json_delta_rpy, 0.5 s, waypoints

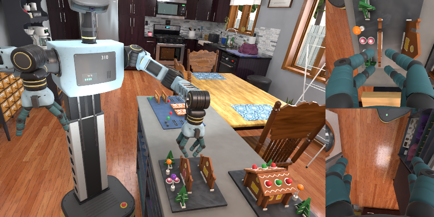R 332 -291 290, 0 0 -100, 36 93 0, 112, tips 19 -66 131, 19 66 131, -19 66 131, -19 -66 131. L 604 138 166, 0 -2 -100, 50 86 -1, 17, tips 19 17 131, 19 -16 131, -19 -17 131, -19 17 131. Base. Camera 989 -397 653, -65 62 -43, 66 74 8

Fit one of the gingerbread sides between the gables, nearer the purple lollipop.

{"right": {"position": {"x": -0.6, "y": 0.7, "z": 0.4}, "rotation": {"roll": 0.0, "pitch": -0.1, "yaw": 0.0}, "index": {"index_x": 0.0, "index_y": -0.1, "index_z": 0.0}, "middle": {"middle_x": 0.0, "middle_y": -0.1, "middle_z": 0.0}, "ring": {"ring_x": 0.0, "ring_y": 0.1, "ring_z": 0.0}}, "left": {"position": {"x": -1.0, "y": 0.3, "z": 2.9}, "rotation": {"roll": 0.0, "pitch": 0.1, "yaw": 0.0}, "thumb": {"thumb_x": 0.0, "thumb_y": -0.1, "thumb_z": 0.0}, "index": {"index_x": 0.0, "index_y": 0.4, "index_z": 0.0}, "middle": {"middle_x": 0.0, "middle_y": 0.7, "middle_z": 0.0}, "ring": {"ring_x": 0.0, "ring_y": 0.1, "ring_z": -0.1}}, "base": {"forward": 1.6, "left": -1.5, "turn_left": 0.2}}
